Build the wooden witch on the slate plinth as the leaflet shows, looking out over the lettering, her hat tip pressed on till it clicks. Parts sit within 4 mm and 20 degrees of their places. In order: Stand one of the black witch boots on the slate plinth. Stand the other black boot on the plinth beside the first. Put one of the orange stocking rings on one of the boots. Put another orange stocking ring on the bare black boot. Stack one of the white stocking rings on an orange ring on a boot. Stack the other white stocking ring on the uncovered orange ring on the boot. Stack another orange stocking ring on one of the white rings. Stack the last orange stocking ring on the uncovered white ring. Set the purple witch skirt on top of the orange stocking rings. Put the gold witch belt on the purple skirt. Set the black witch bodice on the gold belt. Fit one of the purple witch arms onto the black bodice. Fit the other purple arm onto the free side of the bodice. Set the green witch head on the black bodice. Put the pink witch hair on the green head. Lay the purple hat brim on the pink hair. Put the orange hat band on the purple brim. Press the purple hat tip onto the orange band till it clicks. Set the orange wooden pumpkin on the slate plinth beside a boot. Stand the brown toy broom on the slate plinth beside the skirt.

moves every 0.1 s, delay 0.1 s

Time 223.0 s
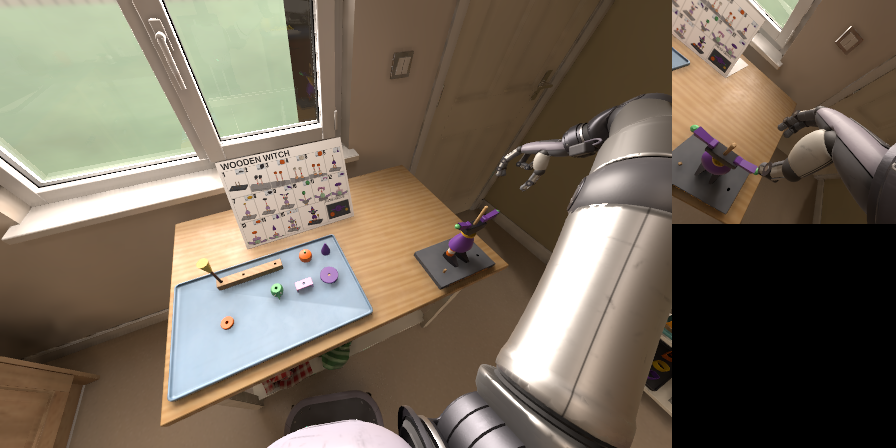C549 R603586358485598487469508595051t512508605i520571605m506570605r492534555e570539287 E493549

R463519500481508505500e488501509
R457522500478510505500e485501510
R452524498475512503500e483502513
R448527497473513501500e480503513
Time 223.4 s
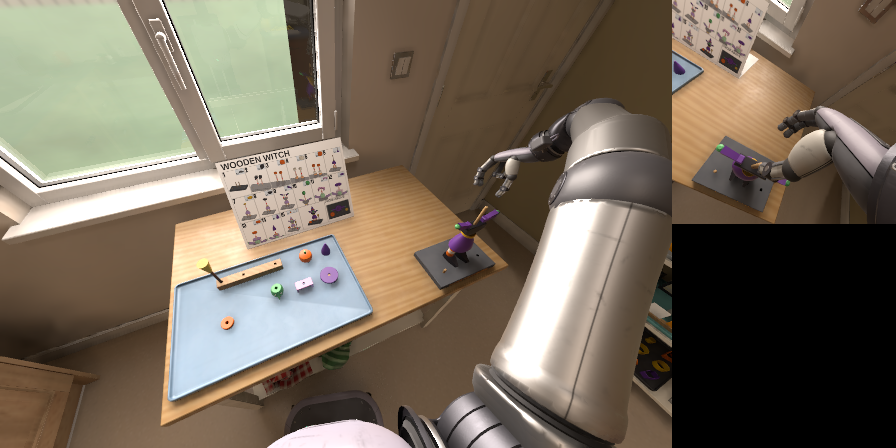C549 R590593358477591466479529593051t513508605i520571605m506570605r492534555e565539291 E493549

R444529494471514498500e478504513
R441532492470515495500e476505514
R438533490469516491500e474506514
R436535488470517486500e472507514
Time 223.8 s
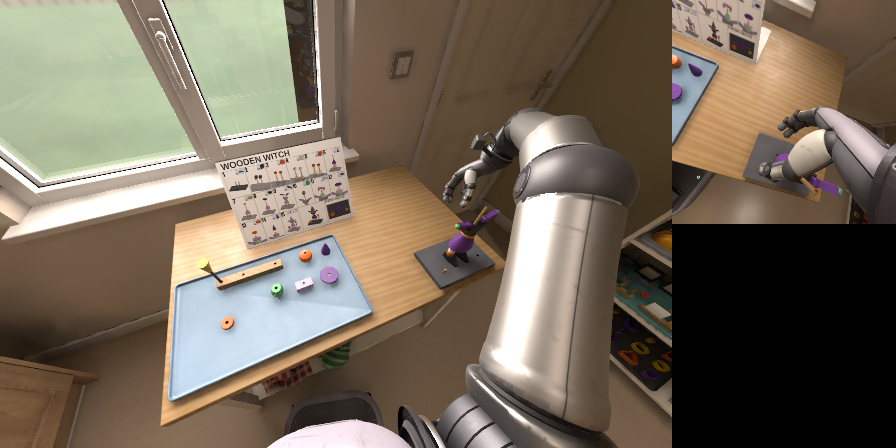C549 R571603355472576441495560580051t513508605i520571605m506570605r492534555e557540295 E493549

R435536485472517481500e470507513
R436537483475516476500e468509513
R436536481479514472500e467509512
R437536480484513468500e466511511
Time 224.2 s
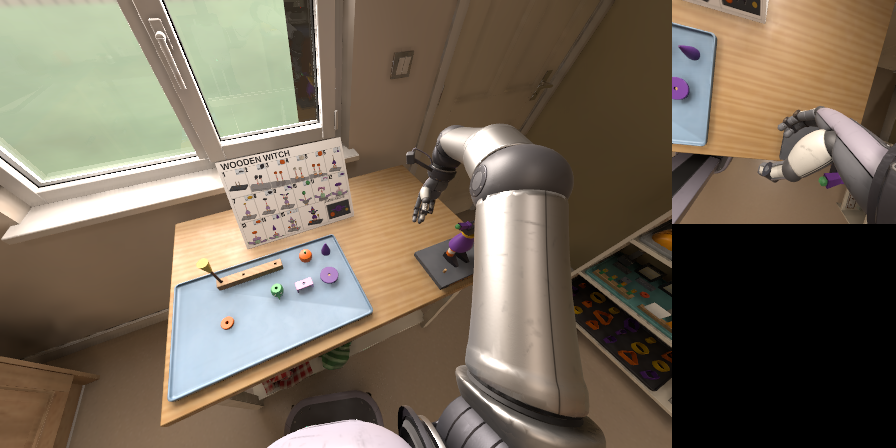C549 R550615349477561424526579556051t513508605i520571605m506570605r492534555e547543299 E493549

R439536479490511466500e465511509
R440535480497509465500e465512506
R440533480504506466500e465512505
R440531481511504468500e465513505
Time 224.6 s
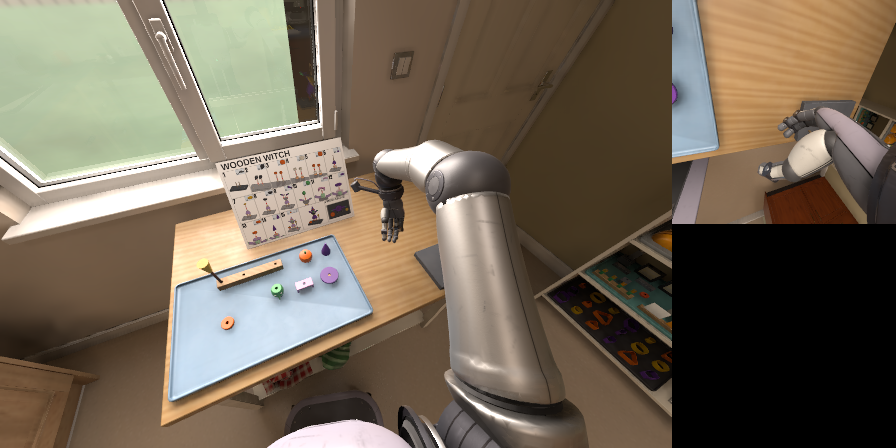C549 R530627342493561421561565545051t513508605i520571605m506570605r492534555e535547302 E493549

R439528482517502471500e466512502
R438526483522500475500e467513501
R436523484526498481500e468514500
R435520484529497487500e469512498
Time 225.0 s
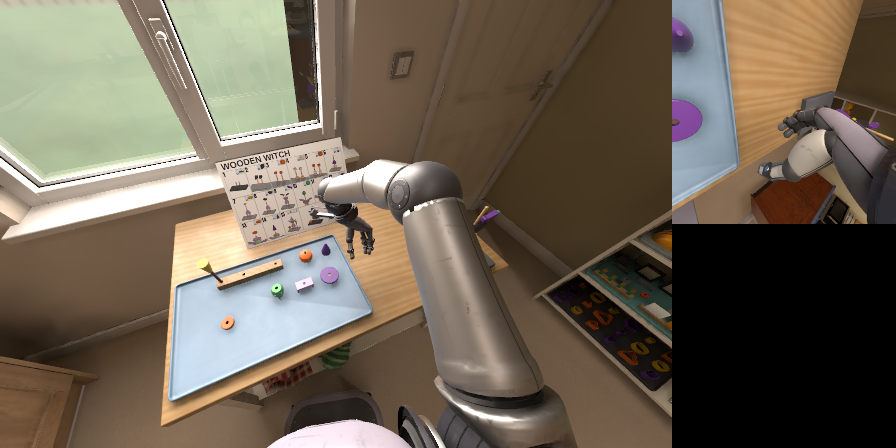C549 R510637337514576436577533556051t513508605i520571605m506570605r492534555e524551303 E493549

R434517483530497493500e471512497
R433513482530497498500e473512496
R434510481529497503500e474513496
R435506481528497508500e478510495
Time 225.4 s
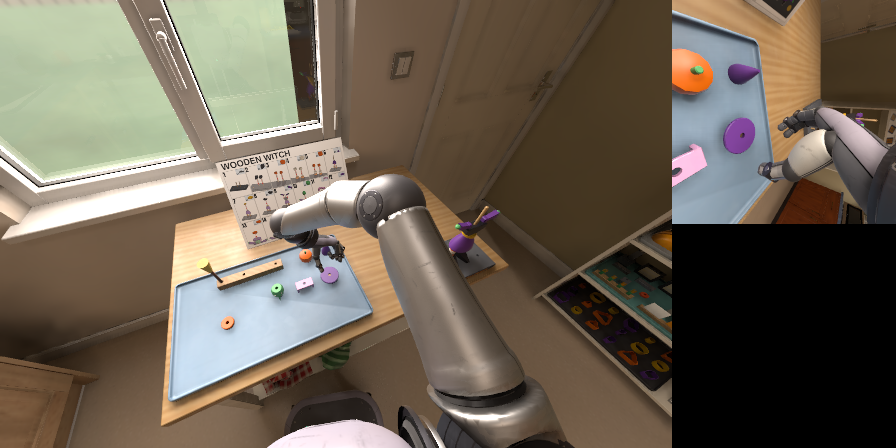C549 R488643333521592466575507565051t513508605i520571605m506570605r492534555e514555302 E493549

R438503479525497511500e480509495
R442500479523498513500e483508495
R448498479519498514500e485507495
R454496480516499514500e487505495
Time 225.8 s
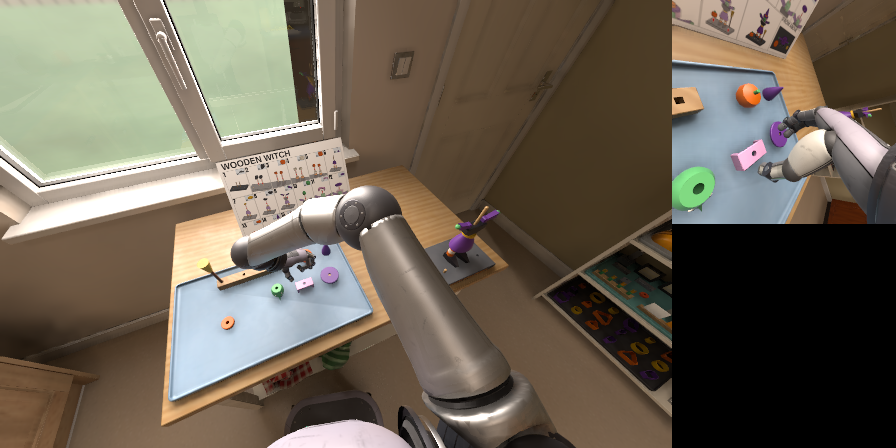C549 R468644327509599493573498569051t513508605i520571605m506570605r492534555e508558300 E493549

R462495482513499513500e490504496
R470496485510500511500e492504497
R478496489507500508500e494504498
R486497493504500506500
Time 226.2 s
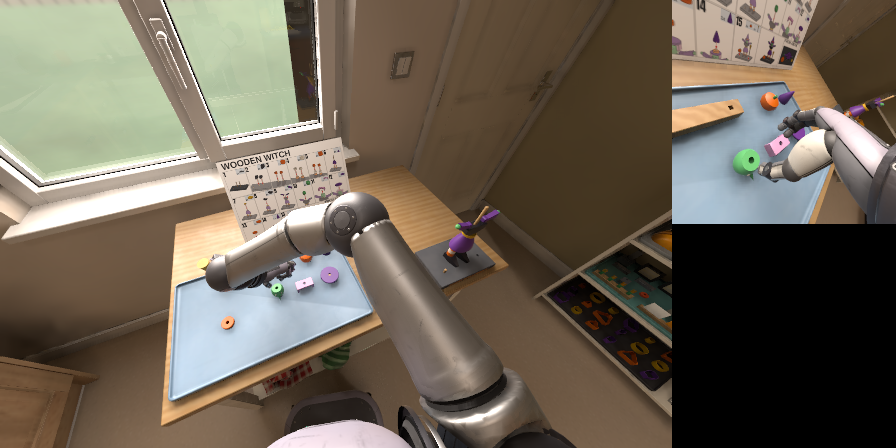C549 R456642323495600506573499569051t513508605i520571605m506570605r492534555e505559299 E493549

R493498496
hold
hold
hold
hold
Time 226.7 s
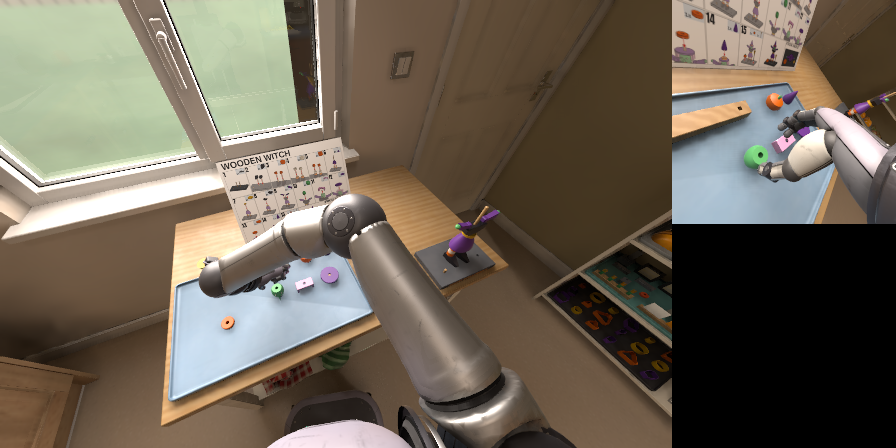C549 R454642322492599508572500569051t513508605i520571605m506570605r492534555e504560299 E493549

hold
R501500500
hold
R501500500
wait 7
R500510498
R501520497e499517503
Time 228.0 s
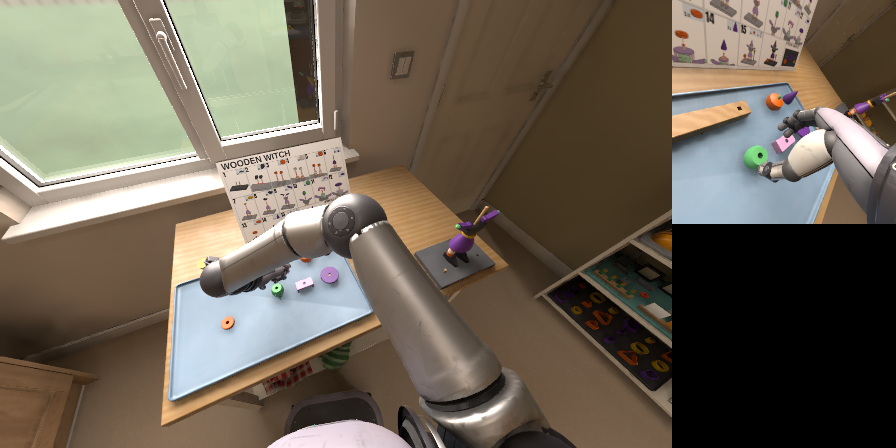C549 R455643322492599508572500569051t513508605i520571605m506570605r492534555e504560299 E493549

R501529497e500527505
R501531497e501534506
R501527498e500529504
R501521498e502523503
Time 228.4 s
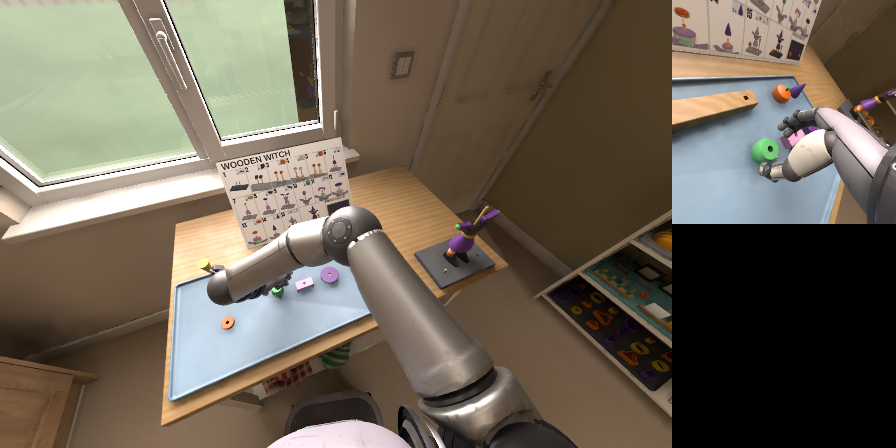C549 R455653321493599507572500569051t513508605i520571605m506570605r492534555e504569300 E493549

R500512499e500514501
R500506499e501509501
Re500502500
hold
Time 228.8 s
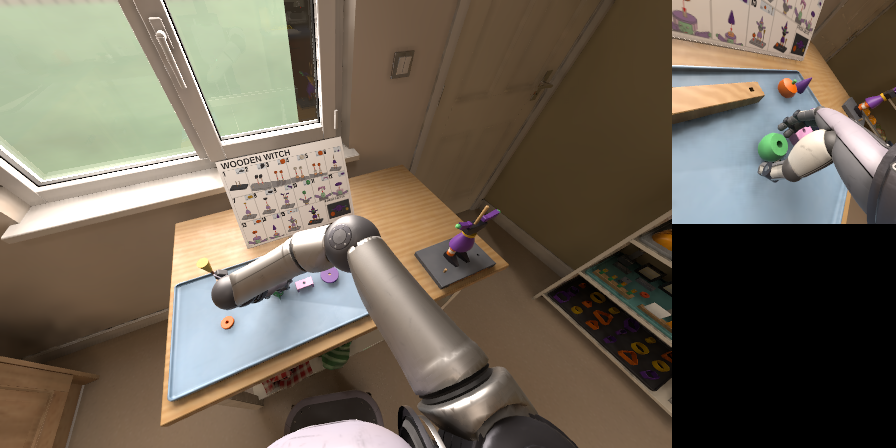C549 R455656321493599508572500569051t513508605i520571605m506570605r492534555e505573301 E493549

hold
hold
Rt500505500i500494500m500495500
hold
Rt500505500m500495500
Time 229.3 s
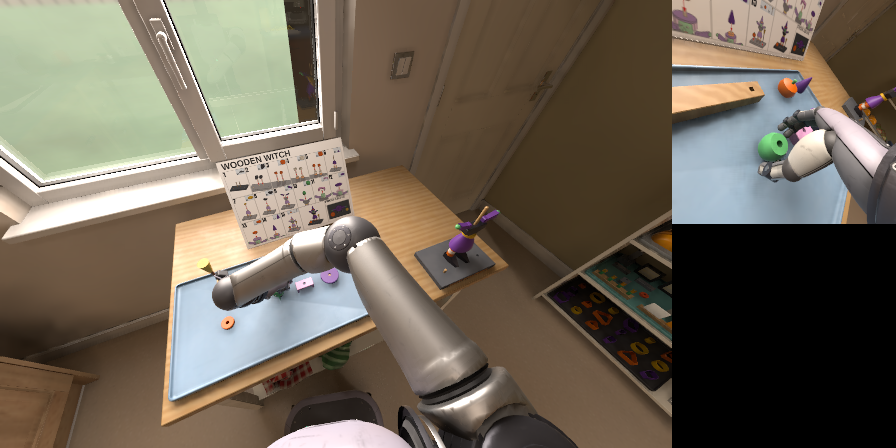C549 R455656321492599508572500569046t513510605i520568605m506568605r492534555e505573301 E493549

Rt500504500i500495500m500495500
Rt500504500i500495500m500495500
Rt500504500i500495500m500495500
Rt500504500i500496500m500495500
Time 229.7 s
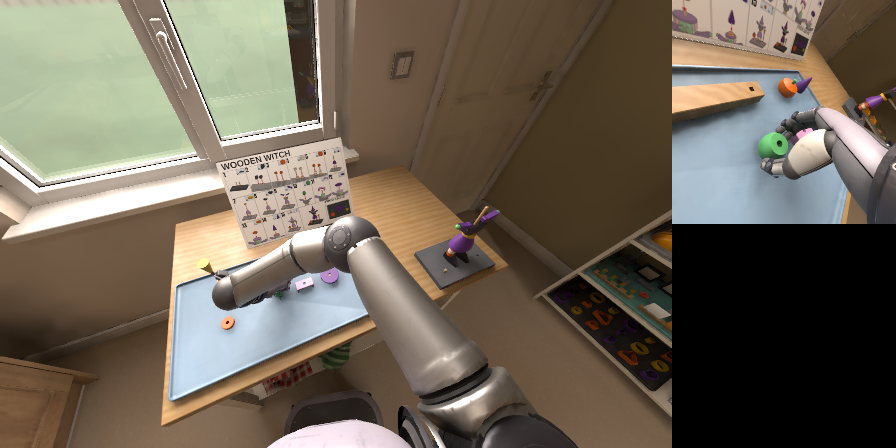C549 R455656321492599508572500569035t513515605i520562605m505562605r492534555e505573301 E493549

Rt500499500i499500500m500495500
Rt500502500i499499500m500499500
Rt500508499i499498500m500499499r500500499
Rt501511498i500496499m500498498r500500497
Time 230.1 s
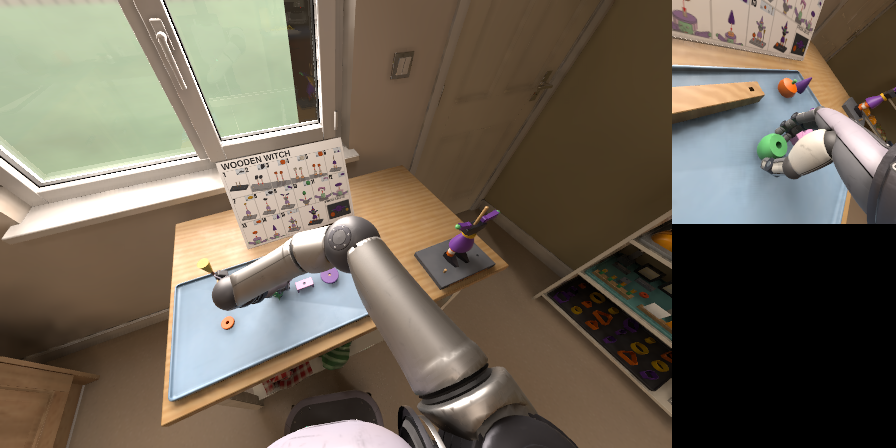C549 R455656321492599508572500569033t513515605i520561605m506559606r492534555e505573301 E493549

Rt501508499i500497500m500498499
R500493500i500496499m500496499
R500482500r500500498
R507469501t500507499r500500498
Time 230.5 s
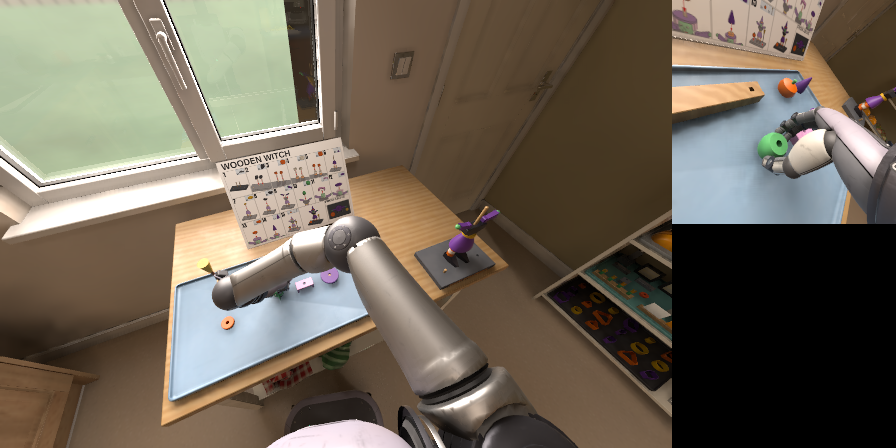C549 R455655321492599508572500569031t513517605i520561605m506560605r492534552e505572301 E493549

R520460504m500497499r500500498e525471508
R536457506e540467511
R549460509r500500498e551466511
R557464511t501509498i499496499e557467508
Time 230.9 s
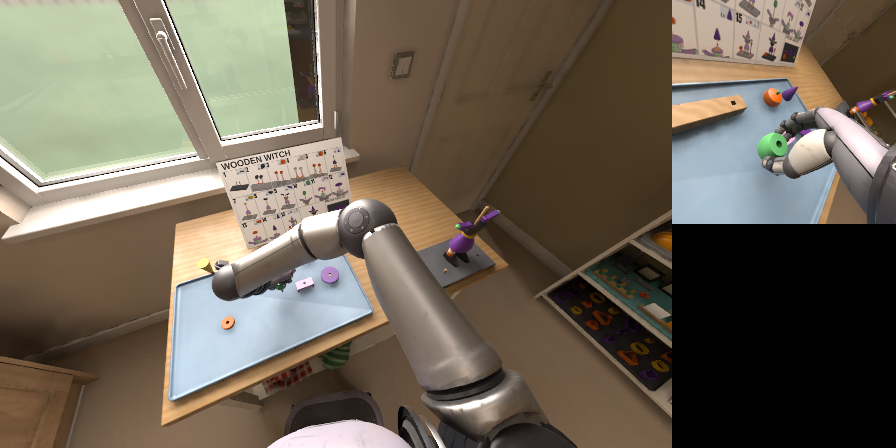C549 R463642323492599508572500569031t512516605i520560605m506559605r492534550e517561304 E493549

R560467512t501510498i499495499m499496499r500501498e559468503
R562469512t501511498e561471498
R562470512i499494499m500495499e563474493
R563471512r499501499e564477488
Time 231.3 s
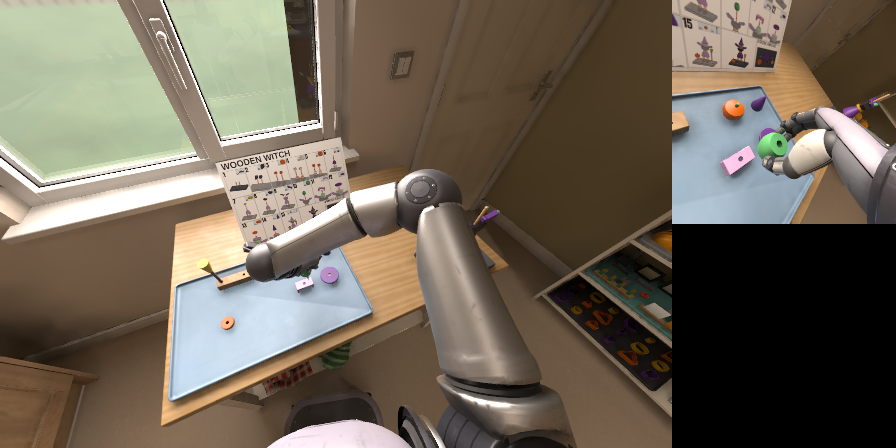C549 R482631327492599508572500569031t513517604i520560605m505559605r492535548e537551304 E493549

R563471513e564480483
R562472513500501499500e564485479
R562472514e563489475
R562473514e561493471
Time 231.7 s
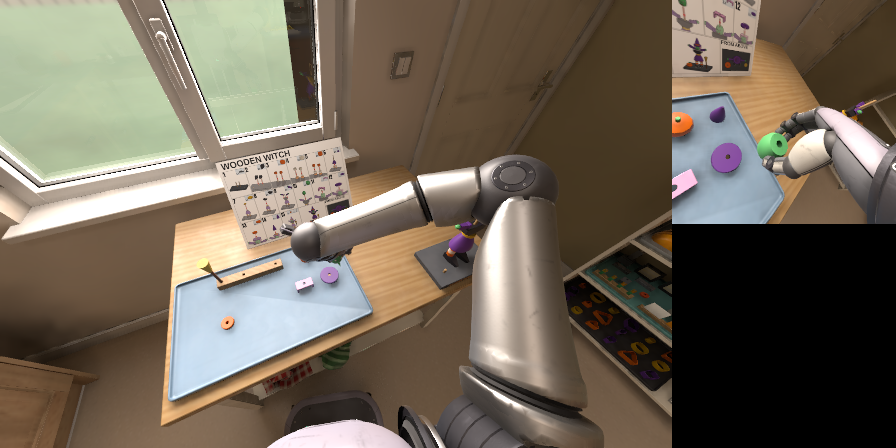C549 R504622331492599508573500569031t513517604i520560605m505559605r491536547e559545297 E493549

R563473514e560497466
R563473514e557502463
R563473513e554507461
R563473513e550511460
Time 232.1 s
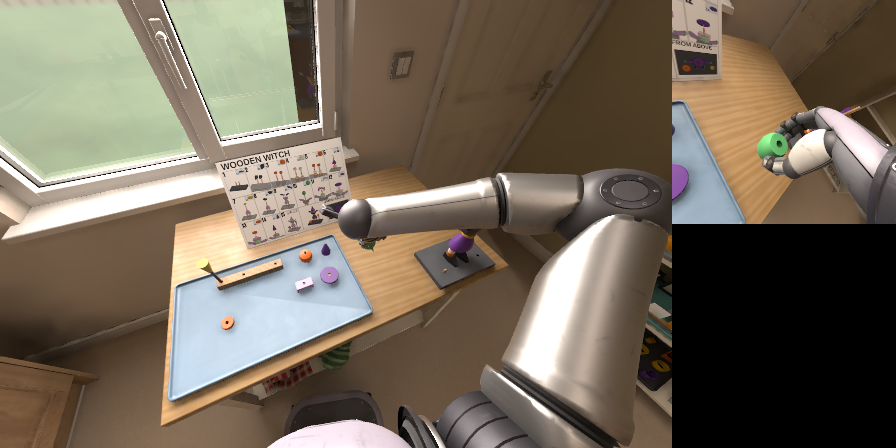C549 R525613337493599508573500569031t513517604i520560605m505559605r491536547e578545285 E493549

R563474511e545516460
R563475511
R564475510
R564475510
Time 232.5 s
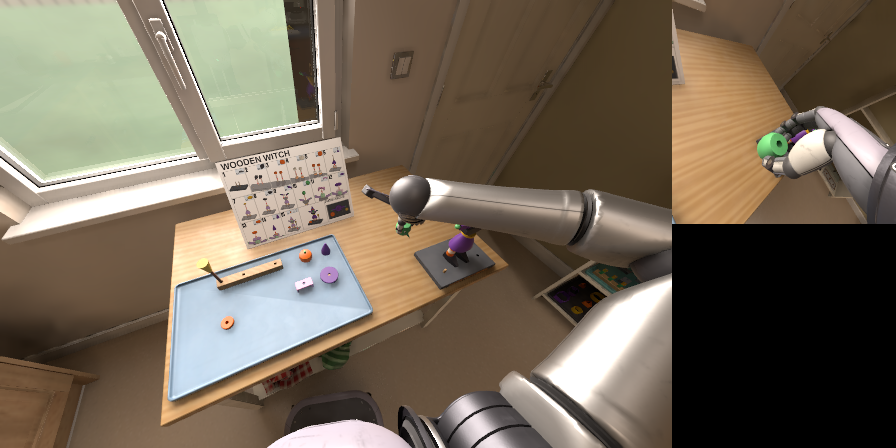C549 R547604341493599508573500568030t513517604i520560605m505559605r491536547e593551272 E493549

R564476511
R564476511
R564477512
R564477512
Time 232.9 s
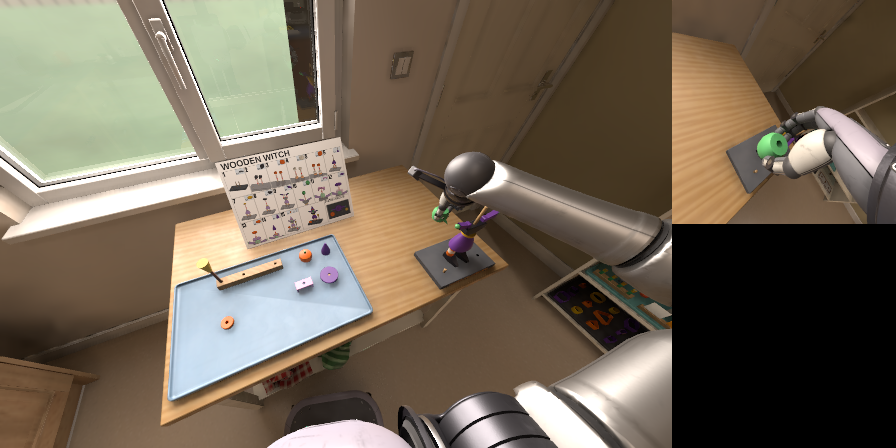C549 R569596345493599508573500568030t513517604i520560605m505559605r491536547e600558262 E493549

R564478512
R560482511
R554487510
R541496508
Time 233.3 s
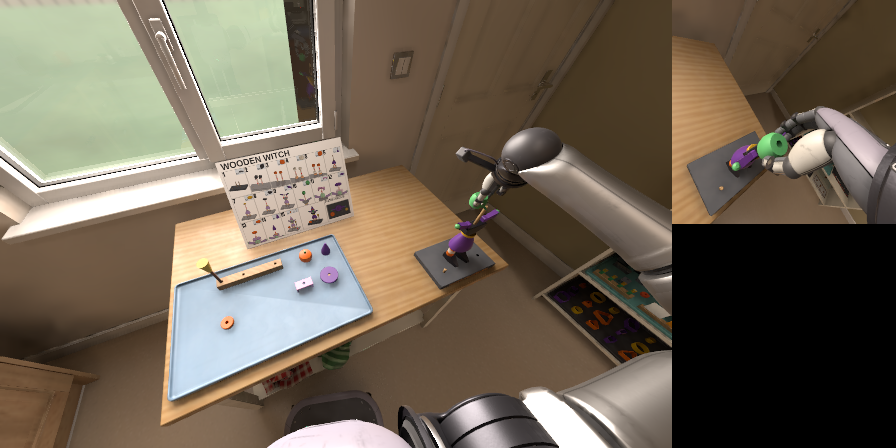C549 R590589349493599508573500568030t513517604i520560605m505559605r491536547e602562259 E493549

R525506505t501509498i499495499m500497499r500501500
R511510503t501507499i500496499
hold
R500503500
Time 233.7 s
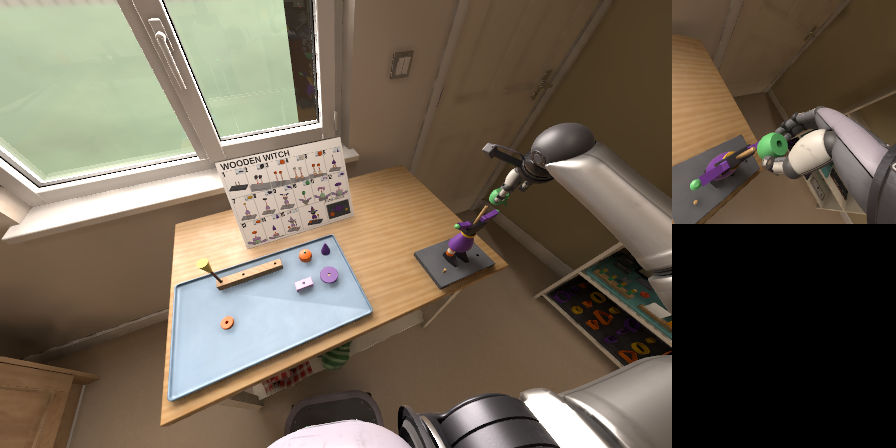C549 R599591350493599508573500568031t513517604i520560605m505559605r491536547e602564258 E493549

hold
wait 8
R498499500
R497499500
hold
